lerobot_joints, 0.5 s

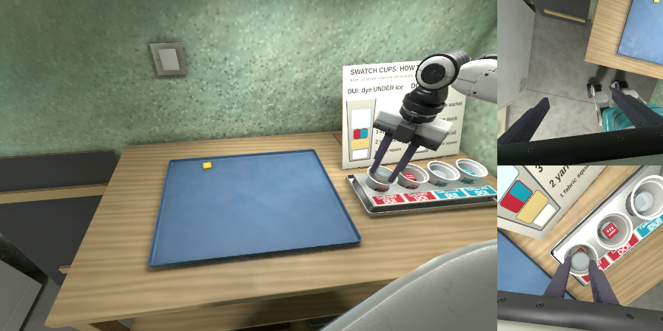R joints 62 95 -65 101 92 -88 79, 343 -540 84, -1 0 -100, -95 -30 1, 36. L joints -8 140 42 92 -36 106 -146, 342 278 426, 0 0 -100, 0 -100 0, 128. Torso joints 377. Base. Head -28 43. Camera 143 -39 491, 65 -34 -68, -47 -88 0
{"right_j1.pos": 62.5, "right_j2.pos": 95.4, "right_j3.pos": -64.5, "right_j4.pos": 101.1, "right_j5.pos": 91.9, "right_j6.pos": -88.0, "right_j7.pos": 78.8, "right_grip.pos": 28, "left_j1.pos": -8.4, "left_j2.pos": 140.3, "left_j3.pos": 42.1, "left_j4.pos": 92.3, "left_j5.pos": -36.2, "left_j6.pos": 106.4, "left_j7.pos": -145.5, "left_grip.pos": 100, "t1.pos": 377.0, "forward.pos": 0.0, "left.pos": 0.0, "turn_left.pos": 0.0, "pan.pos": -28.0, "tilt.pos": 43.0}

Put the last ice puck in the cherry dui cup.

{"right_j1.pos": 62.6, "right_j2.pos": 95.4, "right_j3.pos": -64.3, "right_j4.pos": 101.2, "right_j5.pos": 92.0, "right_j6.pos": -88.4, "right_j7.pos": 79.0, "right_grip.pos": 40, "left_j1.pos": -8.4, "left_j2.pos": 140.3, "left_j3.pos": 42.1, "left_j4.pos": 92.3, "left_j5.pos": -36.3, "left_j6.pos": 106.4, "left_j7.pos": -145.5, "left_grip.pos": 100, "t1.pos": 377.1, "forward.pos": 0.0, "left.pos": 0.0, "turn_left.pos": 0.0, "pan.pos": -28.0, "tilt.pos": 43.0}
